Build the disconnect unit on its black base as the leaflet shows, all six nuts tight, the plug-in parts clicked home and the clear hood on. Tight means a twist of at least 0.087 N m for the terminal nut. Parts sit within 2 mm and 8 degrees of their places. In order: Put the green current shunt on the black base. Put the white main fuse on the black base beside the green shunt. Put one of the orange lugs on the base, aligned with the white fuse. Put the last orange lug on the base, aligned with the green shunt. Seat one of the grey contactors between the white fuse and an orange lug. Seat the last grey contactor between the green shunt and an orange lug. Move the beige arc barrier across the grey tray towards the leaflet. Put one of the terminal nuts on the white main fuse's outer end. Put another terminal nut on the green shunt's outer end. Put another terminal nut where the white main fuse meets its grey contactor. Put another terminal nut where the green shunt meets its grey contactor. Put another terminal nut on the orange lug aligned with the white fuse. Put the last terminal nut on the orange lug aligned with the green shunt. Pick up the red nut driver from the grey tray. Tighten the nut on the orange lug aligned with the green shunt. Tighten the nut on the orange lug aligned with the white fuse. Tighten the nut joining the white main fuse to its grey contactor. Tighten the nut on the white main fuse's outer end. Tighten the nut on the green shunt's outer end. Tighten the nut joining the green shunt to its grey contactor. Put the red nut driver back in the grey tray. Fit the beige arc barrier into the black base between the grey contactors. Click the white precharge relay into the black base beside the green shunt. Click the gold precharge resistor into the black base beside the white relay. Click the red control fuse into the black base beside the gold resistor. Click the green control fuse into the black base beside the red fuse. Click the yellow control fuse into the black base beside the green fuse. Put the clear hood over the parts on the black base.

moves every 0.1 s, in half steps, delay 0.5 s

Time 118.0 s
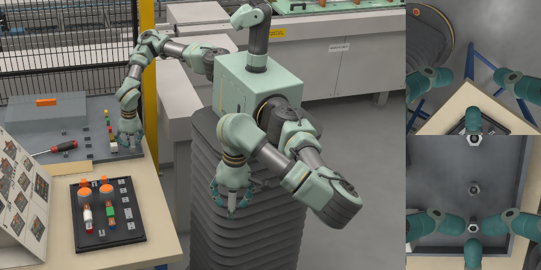C533 R437785655500600500597500476018t500483633i515509632m485508632e454701718 L523715494500600500492500400047t500532646i527484646m473484647e581686466

hold
Rt500505500m504498500
Rt500505500i496498500m504497500
Rt500505500i496498500m504497500
Rt500505500i496498500m504497500
Rt500501498i498499498m502499498
Rt500502497i496497496m504498496
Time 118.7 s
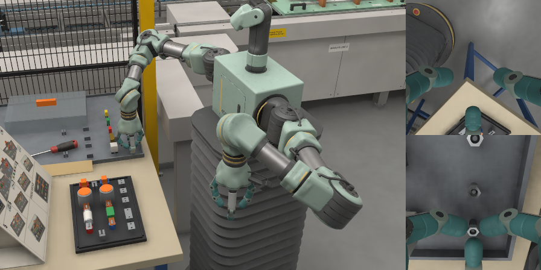C533 R437786655501600500597499477011t500487633i512507632m488507632e454701718 L523715494500600500492500400047t500532646i527484646m473484647e581686466

hold
Ri496498497
Rt500503498m504498497
Ri495497497
hold
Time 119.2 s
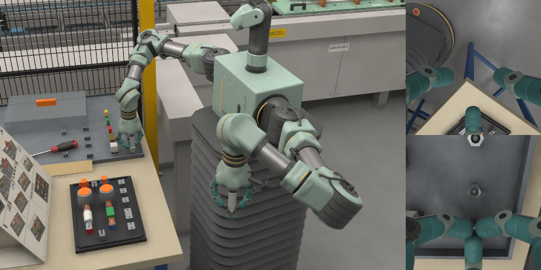C533 R437785655500600500597500477005t500491633i509506633m491506633e454701718 L523715494500600500492500400047t500532646i527484646m473484647e581686466

hold
R497470499
R490442492
R462424472
R434426448
R419442415
R423458388
R441474369500502500500
